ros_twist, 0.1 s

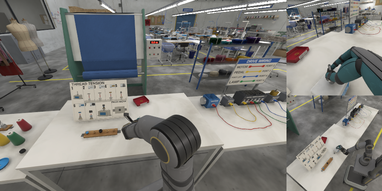R 497 -37 93, 76 0 -65, 0 -100 0, 3, tips 13 29 104, 13 52 105, 6 37 54. Base. Camera 21 126 636, 77 -30 -57, -37 -93 0

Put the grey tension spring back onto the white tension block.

twist: {linear: {x: 0.000, y: 0.000, z: 0.000}, angular: {x: 0.00, y: 0.00, z: 0.00}}
gripper: {position: 0.000}
thumb: {thumb_x: 0.000, thumb_y: 0.000, thumb_z: 0.000}
index: {index_x: 0.000, index_y: 0.000, index_z: 0.000}
middle: {middle_x: 0.000, middle_y: 0.000, middle_z: 0.000}
cmd_vel: {linear: {x: 0.000, y: 0.000}, angular: {z: 0.00}}
